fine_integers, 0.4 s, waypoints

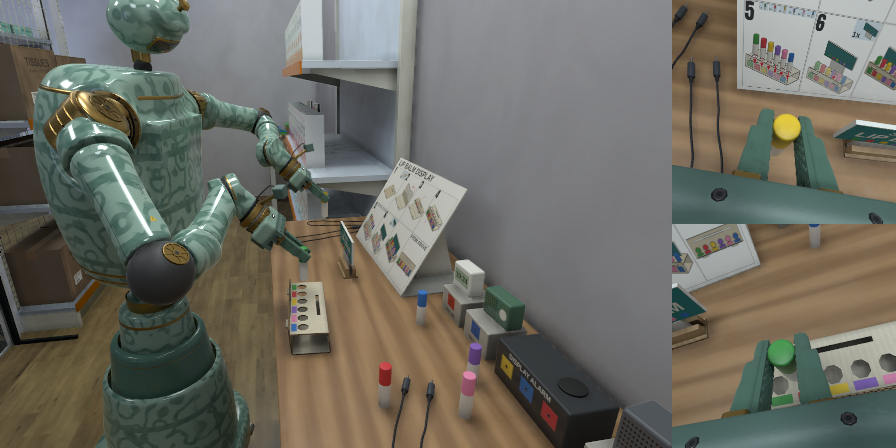R 419 -129 143, 74 6 -67, 7 -100 -1, 19. L 456 248 166, 74 7 -67, 9 -100 0, 19. Base. Camera 491 -956 506, 0 94 -33, 100 0 -1
41923,-12913,14319,-28390,-951,-12587,1874,45551,24839,16640,-28305,-1297,-12588,1860,0,0,0

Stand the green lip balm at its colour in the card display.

40732,-10762,12520,-28316,-1210,-12541,1495,45536,24815,16658,-28303,-1291,-12600,1499,1,1,0
